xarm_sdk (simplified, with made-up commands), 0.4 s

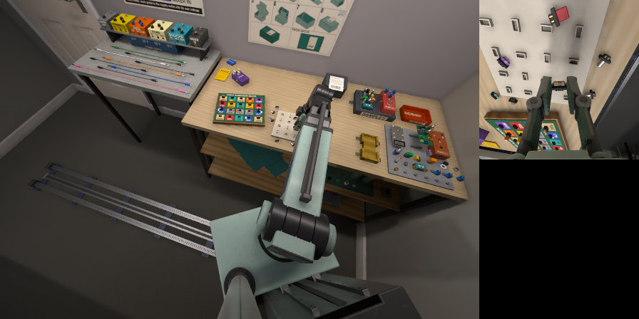R 513 -293 80, 18 7 -98, -88 47 -13, 20. Base. Camera 18 152 790, 47 -13 -87, -27 -96 0
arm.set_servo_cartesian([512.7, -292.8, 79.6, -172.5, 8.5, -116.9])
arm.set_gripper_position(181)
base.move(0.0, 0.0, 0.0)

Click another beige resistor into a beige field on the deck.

arm.set_servo_cartesian([553.4, -219.2, 82.7, -162.2, -4.4, -103.9])
arm.set_gripper_position(0)
base.move(0.1, 0.1, 0.0)
